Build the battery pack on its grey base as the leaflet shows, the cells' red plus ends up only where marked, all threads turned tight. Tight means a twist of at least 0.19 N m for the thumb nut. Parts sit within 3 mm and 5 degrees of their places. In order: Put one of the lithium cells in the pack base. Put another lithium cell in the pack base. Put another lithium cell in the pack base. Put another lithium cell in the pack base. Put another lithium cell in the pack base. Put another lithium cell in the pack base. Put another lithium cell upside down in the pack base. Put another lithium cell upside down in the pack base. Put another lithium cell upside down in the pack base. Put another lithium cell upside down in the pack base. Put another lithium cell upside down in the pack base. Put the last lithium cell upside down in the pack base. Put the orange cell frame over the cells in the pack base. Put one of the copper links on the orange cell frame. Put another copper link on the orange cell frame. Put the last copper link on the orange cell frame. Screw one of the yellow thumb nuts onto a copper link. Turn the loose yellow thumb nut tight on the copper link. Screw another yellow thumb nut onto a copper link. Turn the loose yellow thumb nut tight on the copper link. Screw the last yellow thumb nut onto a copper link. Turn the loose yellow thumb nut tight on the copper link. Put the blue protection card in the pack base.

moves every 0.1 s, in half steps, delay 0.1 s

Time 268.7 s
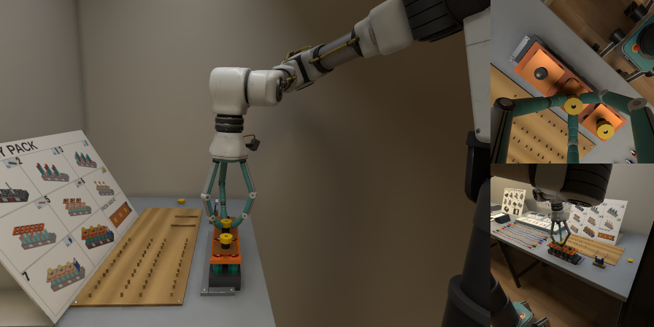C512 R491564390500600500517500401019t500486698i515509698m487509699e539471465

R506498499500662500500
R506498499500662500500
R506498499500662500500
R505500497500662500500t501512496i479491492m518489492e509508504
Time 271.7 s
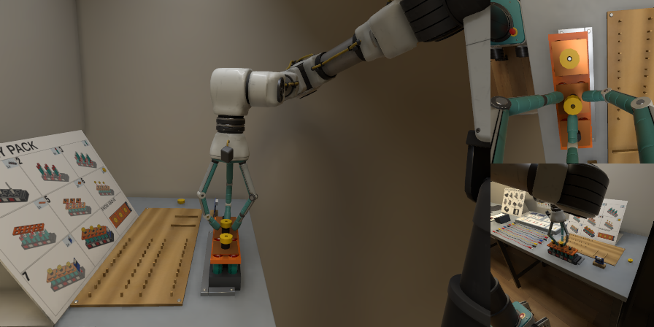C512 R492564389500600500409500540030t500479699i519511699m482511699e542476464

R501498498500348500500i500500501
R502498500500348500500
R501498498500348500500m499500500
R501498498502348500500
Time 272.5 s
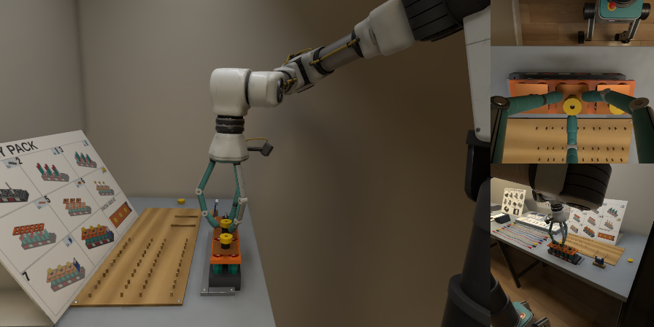C512 R491564389500600500467500406031t500478699i519511700m481511699e540472464

R501496498500348500500
R501498498502346500500
R501498498502346500500e497482505
R501498498500346500500
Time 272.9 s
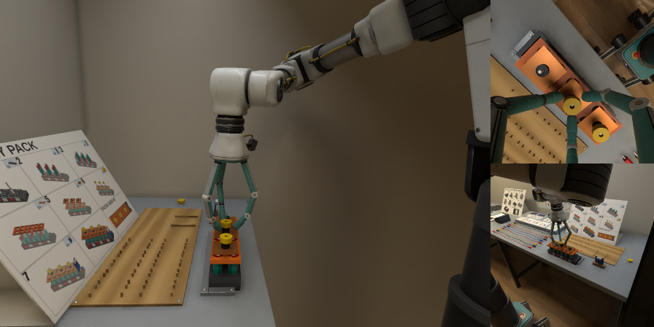C512 R491564389500600500547500412032t500478699i519511700m481511699e539470464

R502498500500348500500
R504498499500348500500
R504498499500348502500
R503498497500348500500
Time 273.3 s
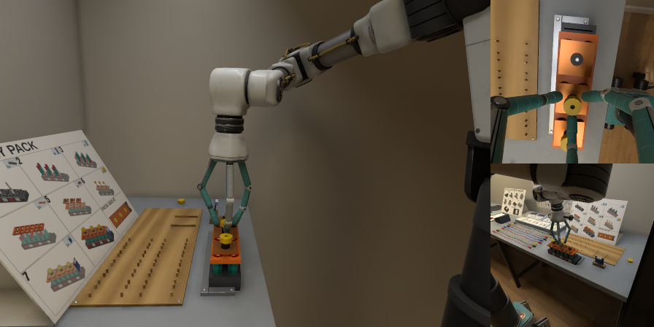C512 R491564389500600500594500465032t500478699i519511700m481511699e538468464

R501496498500348500500e499484502
R501498498502348500500
R501498498500356500500
R501498498500394502500
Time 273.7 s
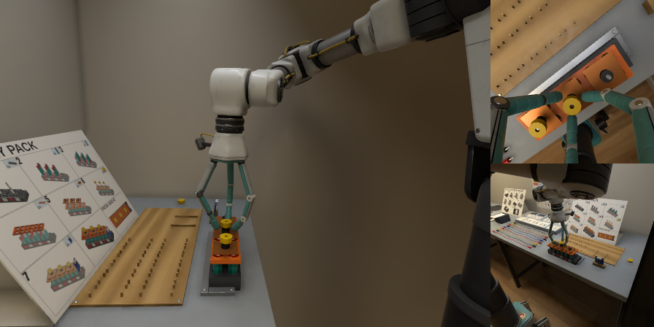C512 R491564389500600500584500554032t500478699i519511700m481511699e537466464

R504498499500438500500
hold
hold
R501498498
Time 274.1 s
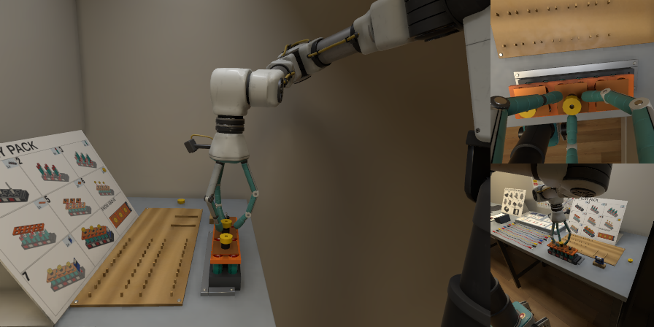C512 R491564389500600500552500586032t500478699i519511700m481511699e537465464

hold
Rt500505500i495497499m504498500
R501496498500504502500
Rt500505500i496497500m504498500
R503498497500506500500t500501500i499499500m501500500
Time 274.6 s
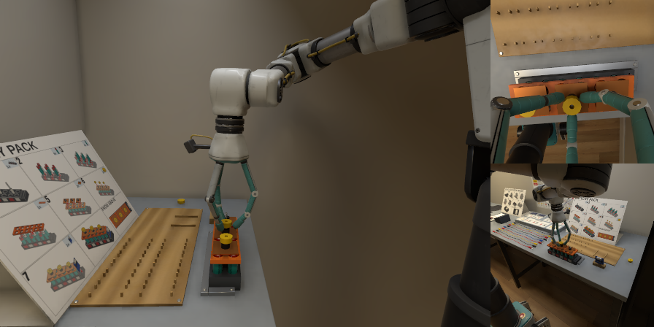C512 R491564389500600500550500586024t500482699i516509699m483509699e537465464

R503498497500530500500t500505498i493496497m506496498
R501498498500572500500t500509497i487493495m512493496e505500503
R501498498500612500500i488493495m510494496
R501496498500638500500t500510497i486493495m511492496
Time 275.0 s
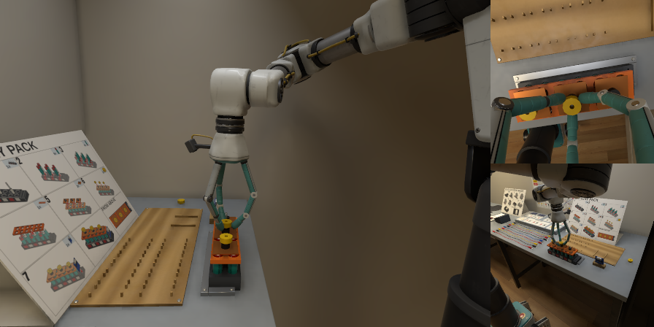C512 R491564389500600500562500578020t500483699i515508699m486509699e537466464

R501496498500648500500
R502496500500650500500
R502496500500652502500e510504506
R502498500500652502500
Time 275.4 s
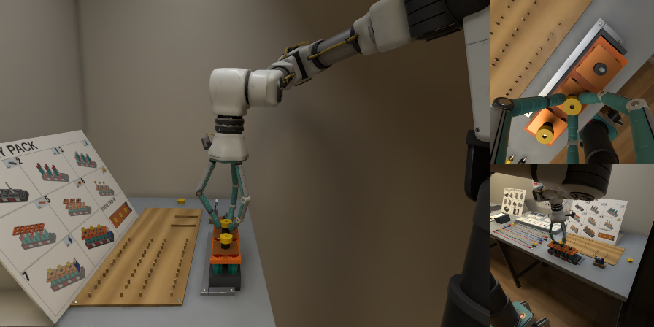C512 R491564389500600500599500514020t500484699i514508699m486509699e538468464

R501498498500652502500
R501496498500652500500
R501496498500652500500
R501496498500652500500
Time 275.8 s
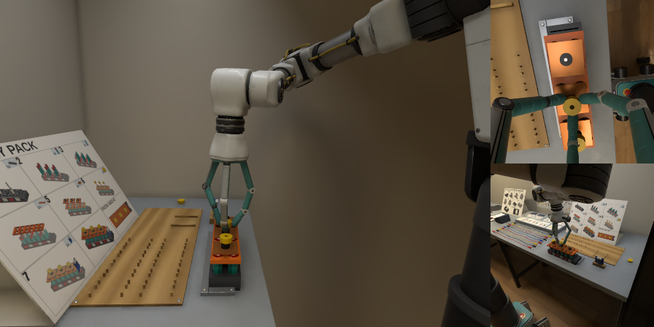C512 R491564389500600500578501437020t500484699i514509699m486509699e538469464

R502498500500652500500
R502498500500652500500e509506504
R502498500500652500500
R502496500500652500500
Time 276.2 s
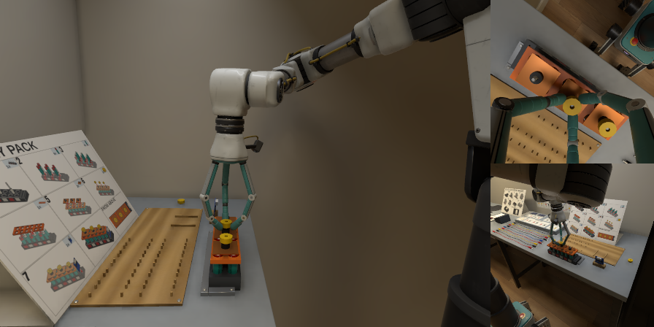C512 R491564389500600500507500400020t500484699i514509699m486509699e539471464

R502496500500652502500t500510497i485491495m512490495
R502496500500652502500t500508497i487493495m510491495
R504498499500652502500t500509497i486492495m510490495e509506504
R504498499498652500500t500510497i484491494m512489495
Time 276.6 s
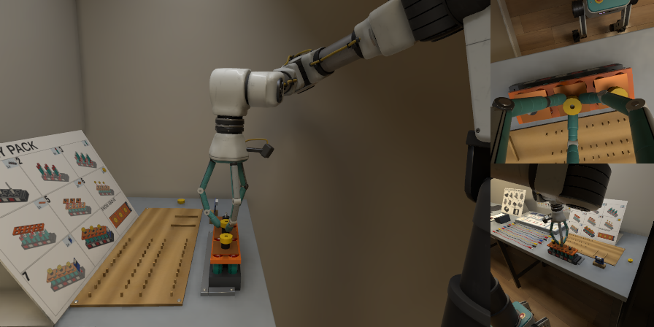C512 R491564389500600500431500427020t500484699i514509699m487509699e540473464

R503498497498652500500t500513495i481489492m515488493
R504496499498652500500t500514495i480489491m516487492
R503496497500652500500t500511496i483491493m513489494
R503496497500652500500t500510497i486492494m511490495
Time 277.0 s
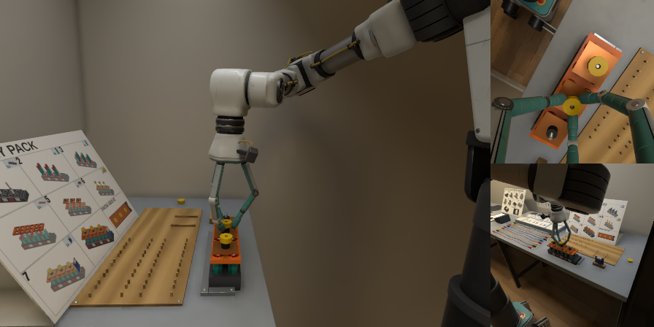C512 R491564389500600500400500491019t500484698i514508699m487509699e541475464

R501496498500652500500e509510502
R503496497500652500500t500509498i487492495m510491496
R503496497500652500500
R503496497500652500500t500509497
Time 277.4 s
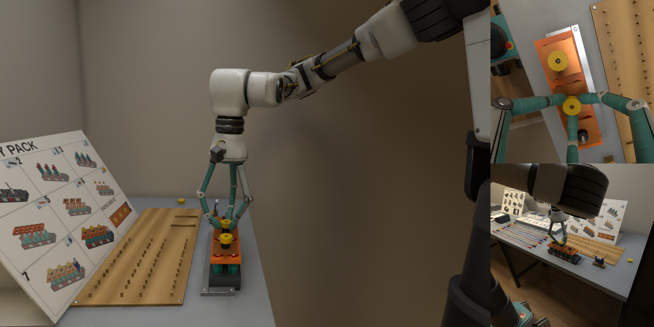C512 R491564389500600500433500574020t500484699i514508699m486508699e542477464

R503496497500628500500t500510496i485492494m511490495e509508502
R503496497500584502500t500509497i486493495m510491496
R503496497500542502500
hold
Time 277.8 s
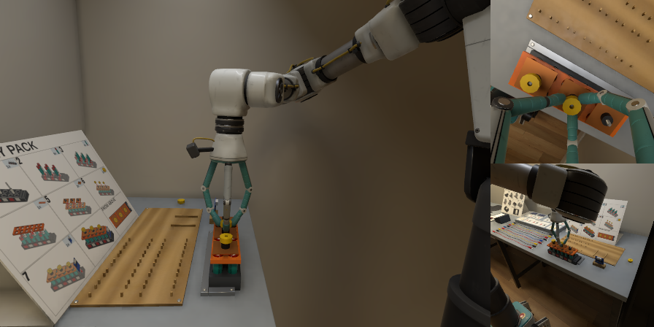C512 R491564389500600500498500600020t500483698i514508699m486508699e543479464

Ri487492495
hold
Rt500507498i490494497m508493497
R501496498500498500500t500502499i497498499m503498499
R501496498500488500500t500499500i500501500m499500500
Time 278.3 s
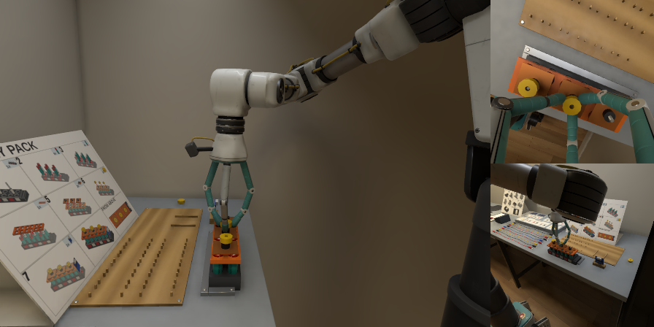C512 R491564389499600500505500600020t500483699i514508699m486508699e543479464

R501496498500450500500t500499500i501501500m499501500
R501498498500408500500t500498500i501501500m498501500
R503498497500374500500t500498500i502500500m498501500
R503498497502356500500e498480507
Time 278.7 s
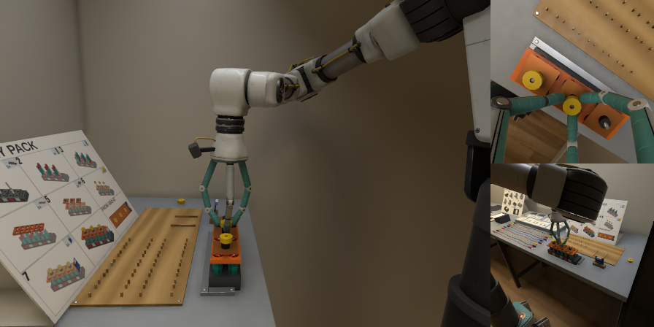C512 R491564389499600500476500597025t500481699i516510699m484510699e543479464

R502498500502350500500t500499500i502501500m498501500
R502498500502348500500t500498500i502501500
R502498500500348500500i502501500
R501498498500348500500m499501500
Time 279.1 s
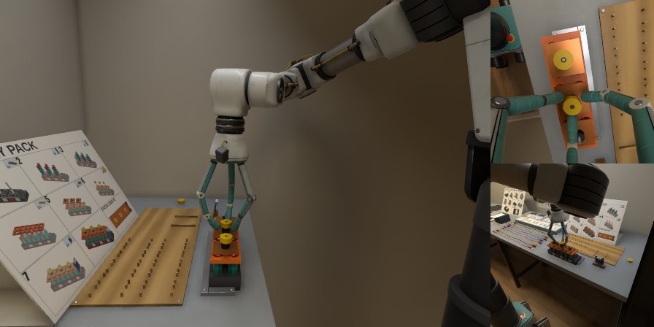C512 R491564389500600500413499550029t500479699i518511699m482511699e542477464

R501496498500348500500t500499501e497480505
R501498498502348500500
R502496500502348500500
R504498499502348500500
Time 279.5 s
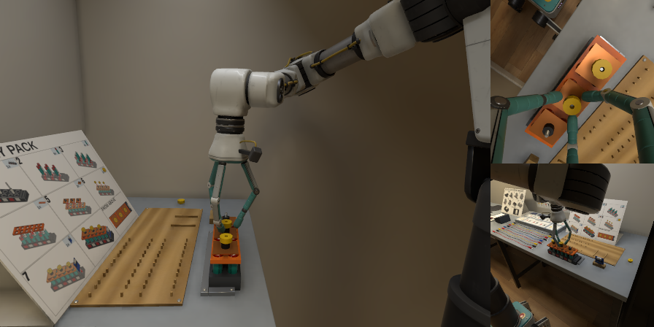C512 R491564389499600500402499480032t500477700i519511699m481511699e541475464

R504498499500348500500
R503498497500348500500e499482504
R501498498500348500500
R501498498502348500500
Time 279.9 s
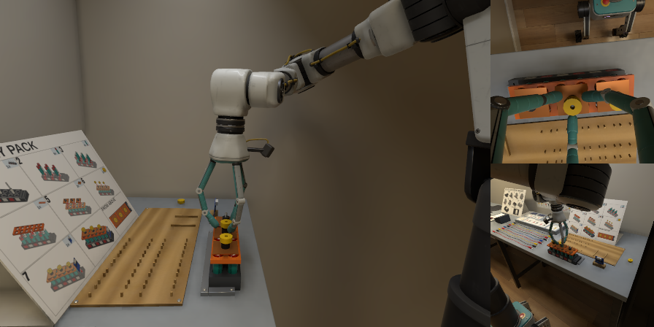C512 R491564389499600500457500410032t500477700i519511699m481511699e540473464

R501498498502348500500
R501498498502348500500
R501496498500348500500e499484502
R501496498500348500500
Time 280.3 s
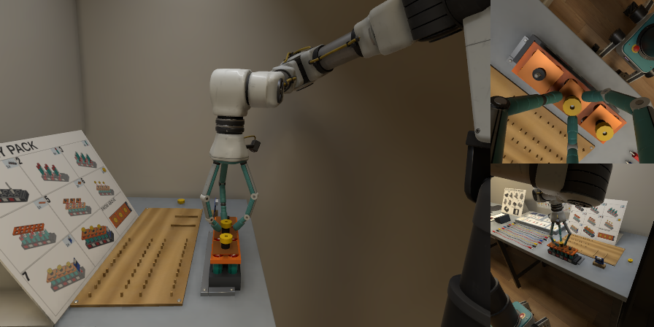C512 R491564389500600500537500407032t500477700i519511699m481511699e539471464

R504496499500348500500
R502498500500348500500
R504498499500346500500e499484502
R501498498500346502500
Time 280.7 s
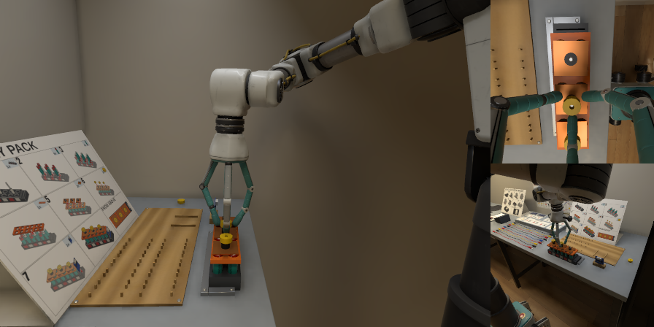C512 R491564389500600500593500464032t500477700i519511699m481511699e538469464

R501498498500348502500
R501498498500348502500
R503498497502348500500
R501496498502354500500e496484501
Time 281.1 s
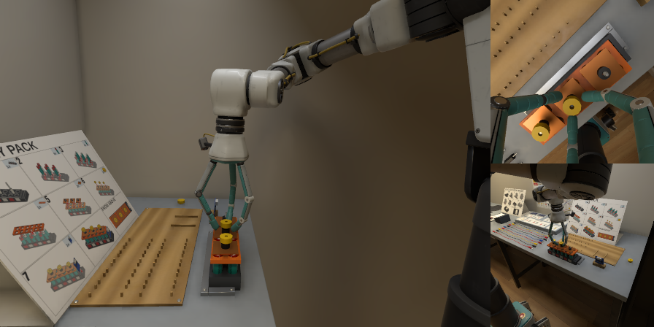C512 R491564389500600500594500535032t500477700i519511699m481511699e538467464

R501496498502394500500
R501498498500438500500
hold
hold
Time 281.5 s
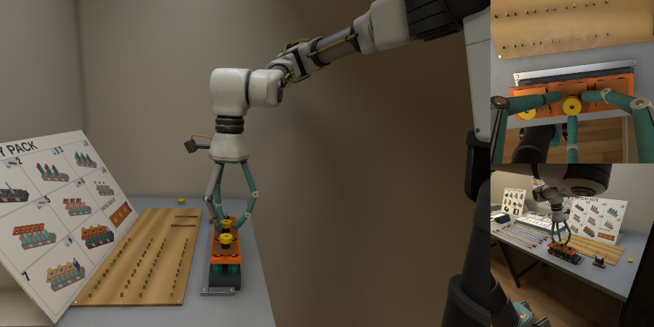C512 R491564389500600500552500585032t500477700i519511699m481511699e536465464

hold
hold
R504496499500502500500t500505500i496498500m503498500
R504496499500504500500
R504498499500506500500t500505500i496498500m503498500
